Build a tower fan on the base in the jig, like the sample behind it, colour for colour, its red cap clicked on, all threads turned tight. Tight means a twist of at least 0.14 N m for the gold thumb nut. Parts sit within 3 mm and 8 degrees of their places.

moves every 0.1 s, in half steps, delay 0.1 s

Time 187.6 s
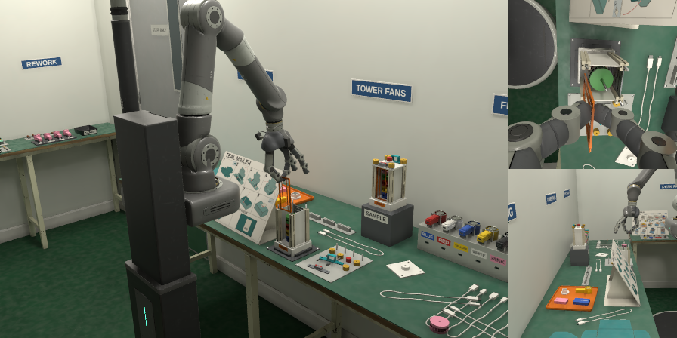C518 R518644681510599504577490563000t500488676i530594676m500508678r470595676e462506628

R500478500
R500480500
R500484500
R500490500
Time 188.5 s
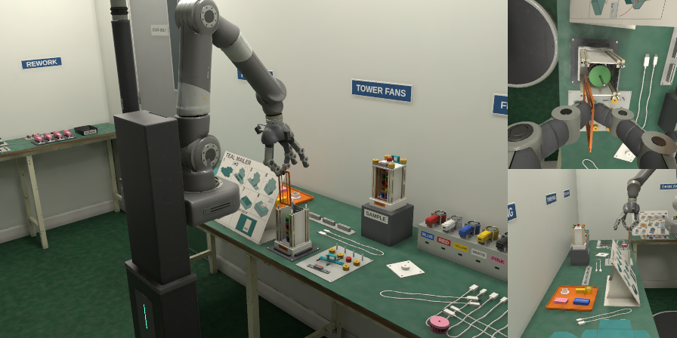C518 R517639681510599504577490563000t500488676i530594676m500508678r470595676e459505625

R503516499507498504500
R501526498505498504500
R500526500504500501500
R500518500
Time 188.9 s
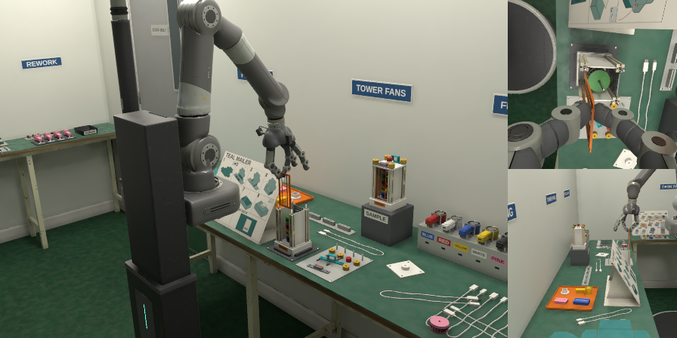C518 R518643681507599509577489563000t500488676i530594676m500508678r470595676e461505626

R499508497
hold
R500500500
hold
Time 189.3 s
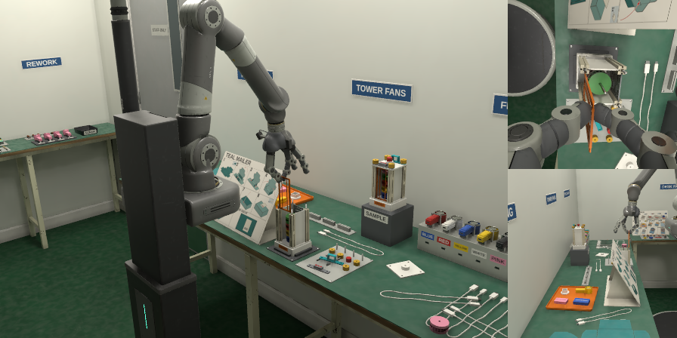C518 R518645681507599510577488563000t500488676i530594676m500508678r470595676e462506627

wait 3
R499502502
R499504502
R500506500
R498508499
R500510500
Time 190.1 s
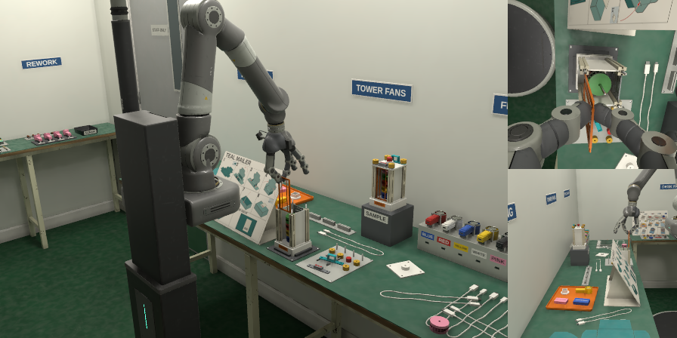C518 R518646681507599510577488563000t500488676i530594676m500508678r470595676e463506628

R500510500
R500510500
R500508500
hold
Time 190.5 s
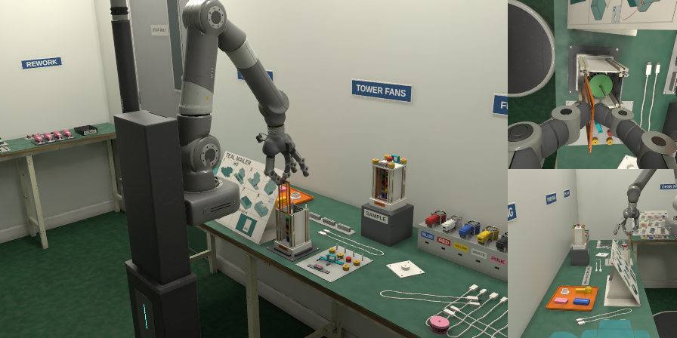C518 R517648681507599510577488563000t500488676i530594676m500508678r470595676e464506629

hold
hold
R499512497
R500526500
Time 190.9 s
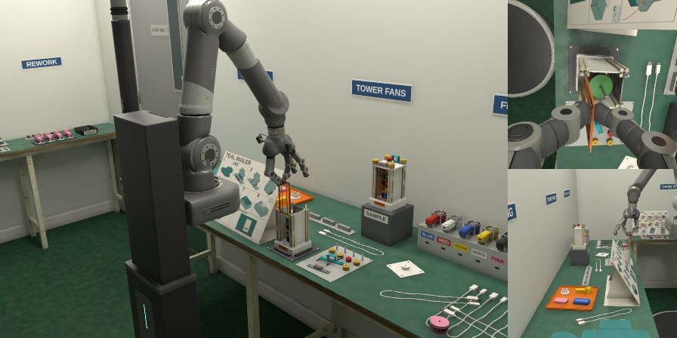C518 R518649681507599510577488563000t500488676i530594676m500508678r470595676e464506629

R502540501
R500552500
R500556500t500506497m500487494
R500556500
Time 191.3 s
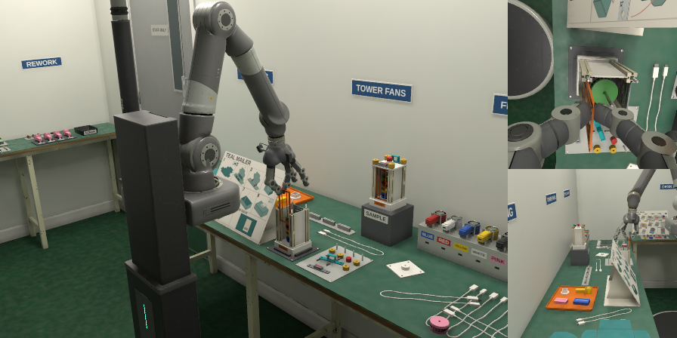C518 R517659681507599510577489563000t500488676i530594676m500508678r470595676e470508635

R498558499
R498556499
R501552498
R500548500
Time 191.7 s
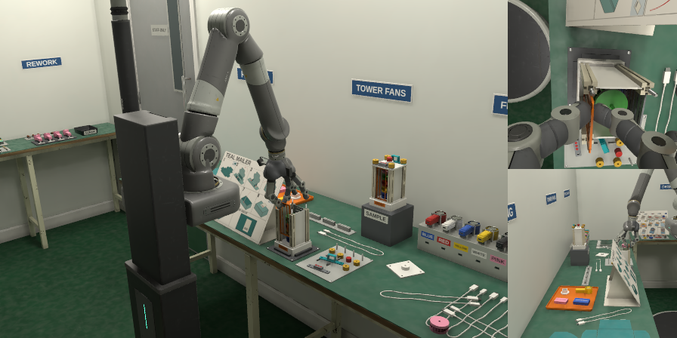C518 R517671681507599510577489563000t500488676i530594676m500508678r470595676e480513644

R500534500
R500520500
Rt500506498m500489495
hold
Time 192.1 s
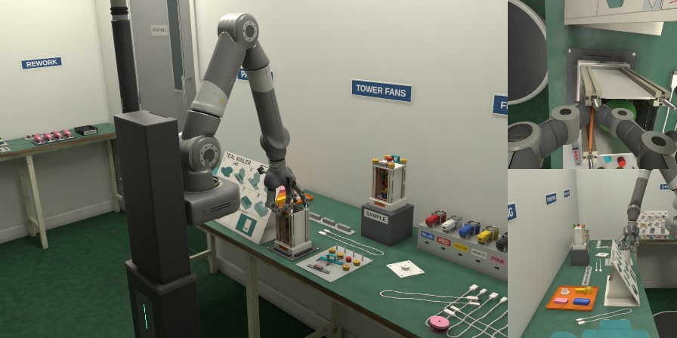C518 R517678681507599510577488563000t500488676i530594676m500508678r470595676e487517650

R500500500
hold
Rt500505498m500492496
Rt500502499m500497499
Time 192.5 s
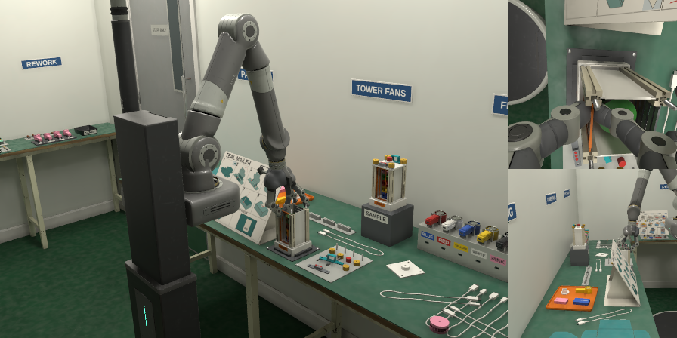C518 R517678681507599510577488563000t500487676i530594676m500508678r470595676e487517650

Rt500499500m500501500
Rt500498500m500502500
Rt500496500m500503500
Rt500495500m500504500
Rt500495500i500514493m500506500r500514493
Rt500498500i500517491r500520489
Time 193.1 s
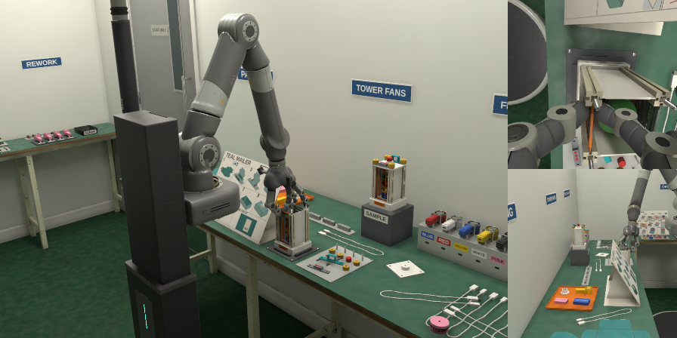C518 R517678681507599510577488563006t500483676i530594676m500513678r470595676e487517650

Rt500499500i500521488r500520488
Ri500515490r500515489
Ri500512491r500511491
Ri500508493
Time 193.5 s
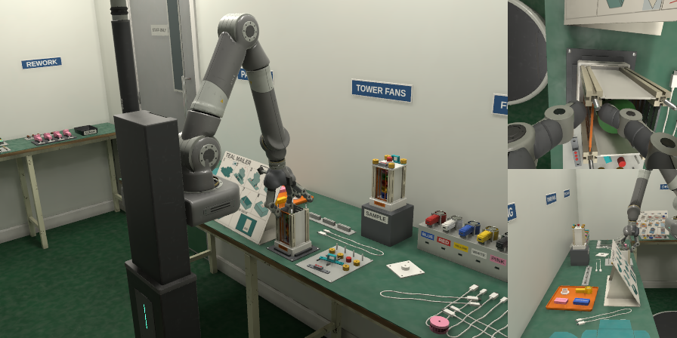C518 R517678681507599510577488563012t500481676i530617663m500516678r470619662e487517650

Ri500506495
Rr500502498
hold
R500496500t500496500m500504500
R500480500t500488500m500512500
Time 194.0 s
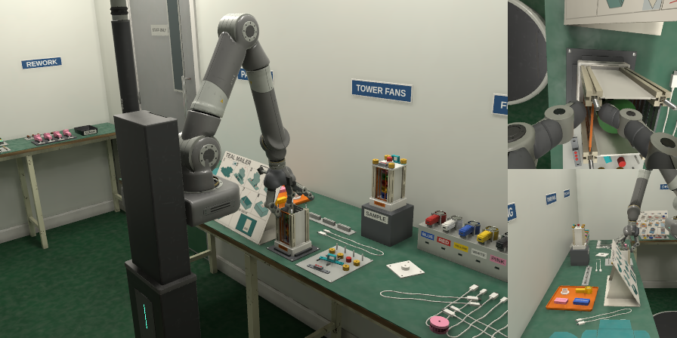C518 R517678681507599510577488563012t500481676i530625657m500517678r470624657e487517650

R501460498t500480500m500520500
R502436494t500478500m500522500
R512426485m500515500
R533454459
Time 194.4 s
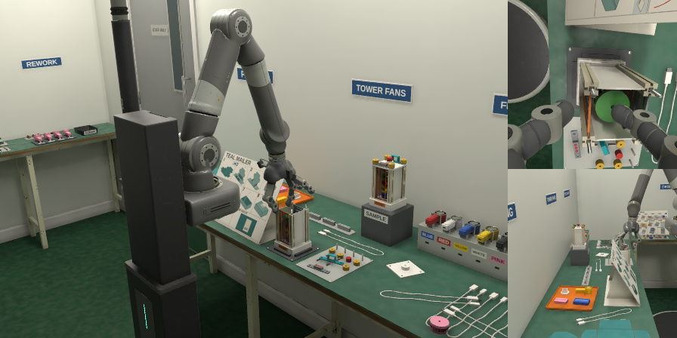C518 R518670681507599510577488563046t500465676i530625657m500534678r470624657e480513644

R557492433497500501500
R570514420497500503500
R568520418497500503500
R564522418
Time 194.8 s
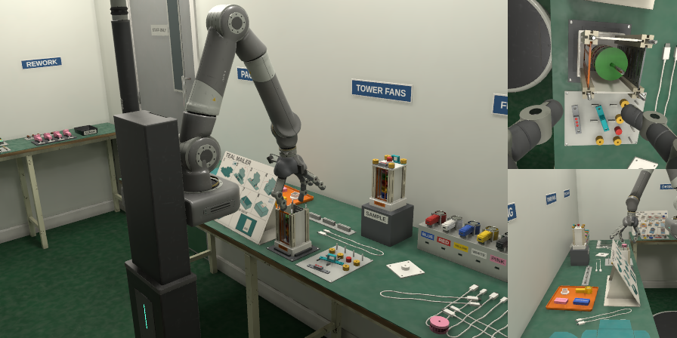C518 R528665668506599509577489563062t500456676i530625657m500542678r470624657e481511635

R566522419497502501500
R566524419
R566524419497500501500
R563522420
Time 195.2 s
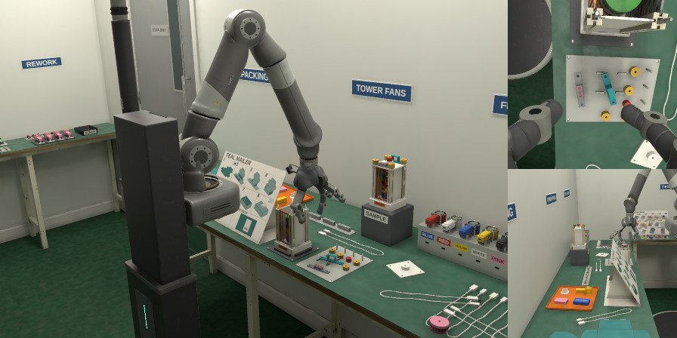C518 R543670650505600508577491563063t500456676i530625657m500542678r470624657e493515630

R565522421496500499500
R565524421
R565524421
R566524419497500501500
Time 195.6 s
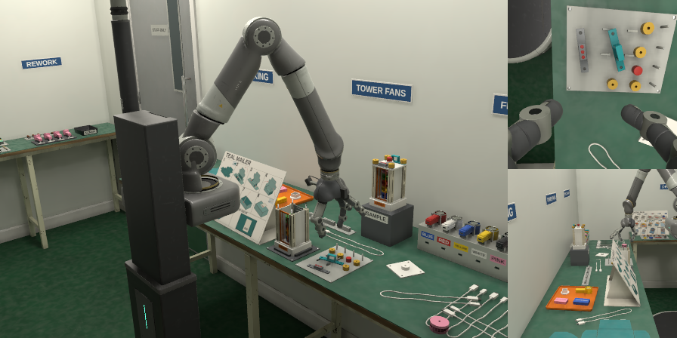C518 R557675632504600506577493563063t500456676i530625657m500542678r470624657e505521623

R566522419
R565522421498502499500
R563524420498502499500
R563524420497500501500
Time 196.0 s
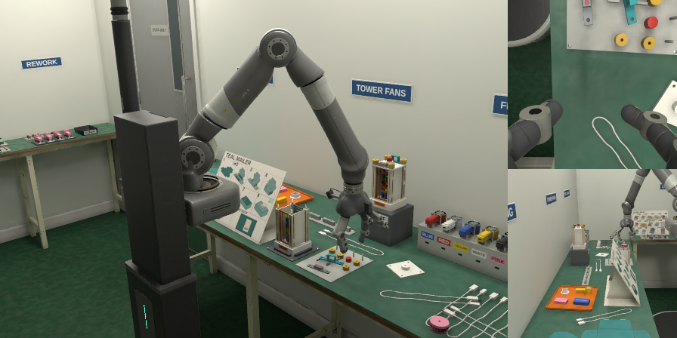C518 R572681614503600505577495563063t500456676i530625657m500542678r470624657e516529614

R565524421
R565524421496500499500
R565522421e537550473
R565522421498502499500
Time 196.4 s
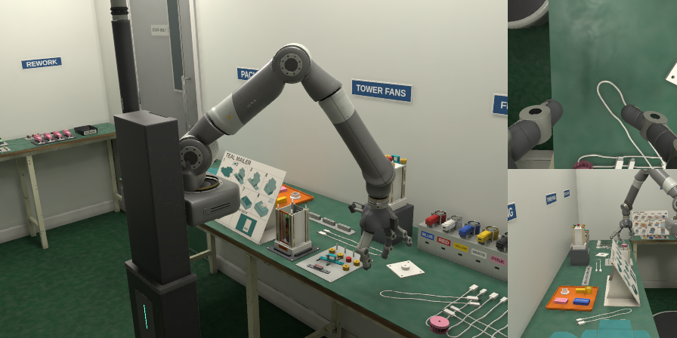C518 R587686596502600503577497564063t500456676i530625657m500542678r470624657e525539605

R565524421
R565524421498500499500
R563524420
R565524421496500501500
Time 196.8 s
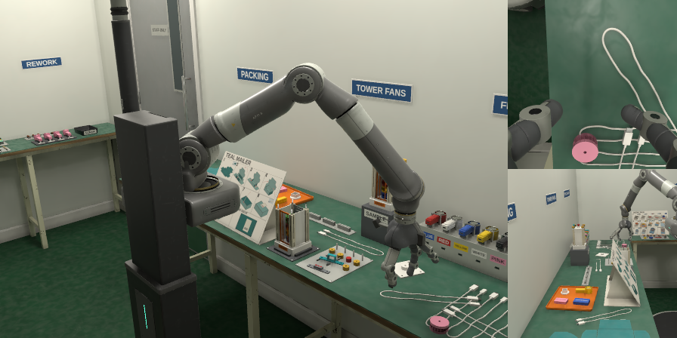C518 R601691578501600503578498563063t500456676i530625657m500542678r470624657e533553598

R563524420
R559524427
R552522435498500499500
R536516455
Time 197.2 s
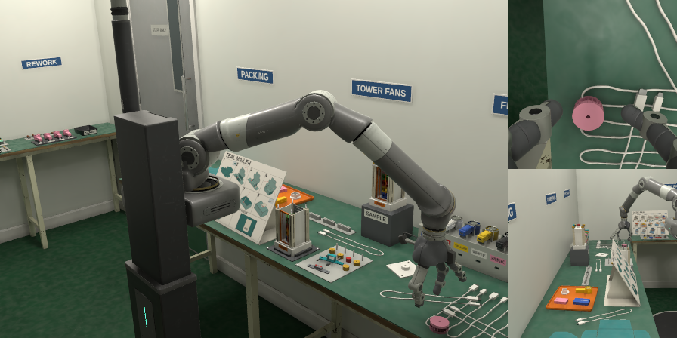C518 R615697561499600501578500563063t500456676i530625657m500542678r470624657e540571590

R523512476
R512506489
hold
hold
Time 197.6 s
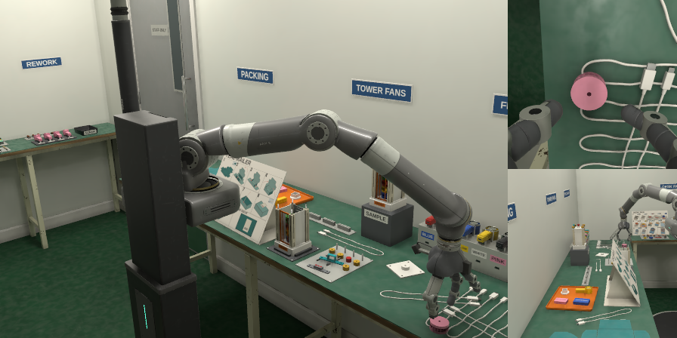C518 R621700554499600500577500563063t500456676i530625657m500542678r470624657e542582587

hold
hold
hold
R494508500
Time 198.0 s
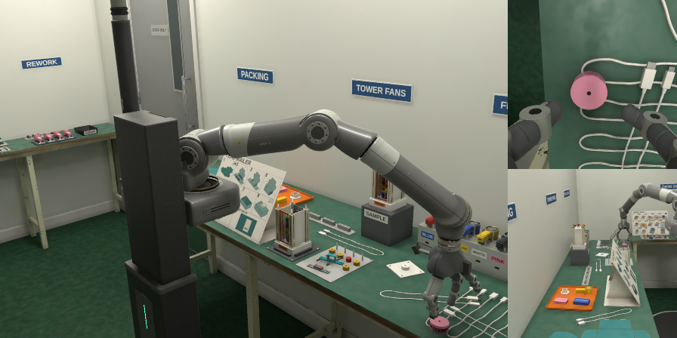C518 R621700554500600500578500563063t500456676i530625657m500542678r470624657e542581587

R489516501
R492526499
R496534499
R498538499
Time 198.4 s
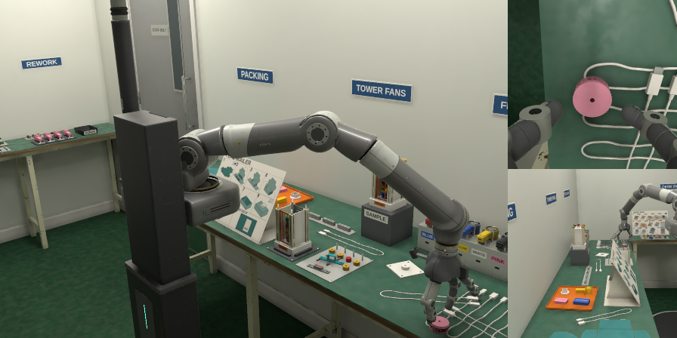C518 R619704554500600500578500563063t500456676i530625657m500542678r470624657e542582586

R500536500
R500526500
R499518502
R499508502
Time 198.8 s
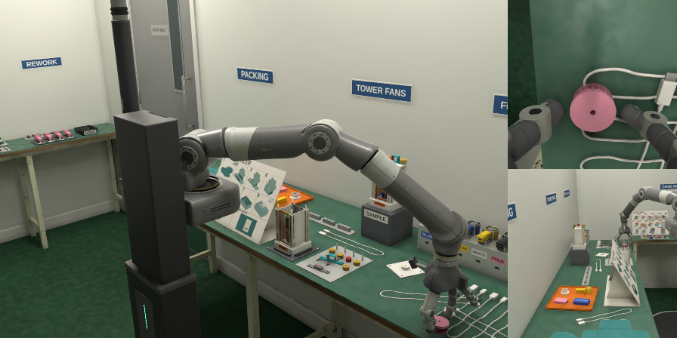C518 R619711554500600500578500563063t500456676i530625657m500542678r470624657e543588586

hold
R500500500
hold
Rt500505500m500495500
hold
Rt500505500m500495500
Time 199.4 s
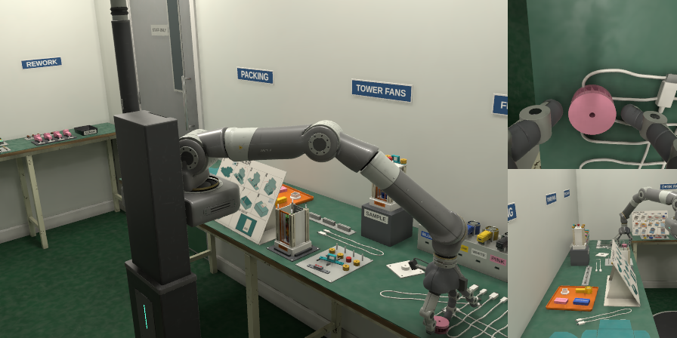C518 R619712554500600500578500563061t500456676i530625657m500541678r470624657e543589586

Rt500506500m500494500
Rt500506500m500494500
Rt500506500m500494500
Rt500501499m500498499
